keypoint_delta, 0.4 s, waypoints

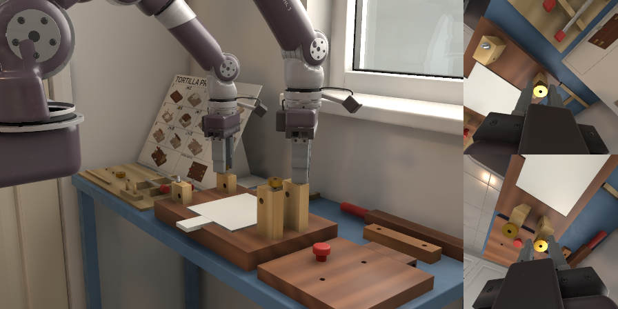R 124 260 913, -1 100 -1, 22 1 97, 32. L -22 311 1162, 0 100 1, 39 0 92, 32. Base. Camera 409, 0 24 97, 100 1 0

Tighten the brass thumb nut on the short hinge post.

R499500500517500529484499471 L499500500480500475523500525 B500500500
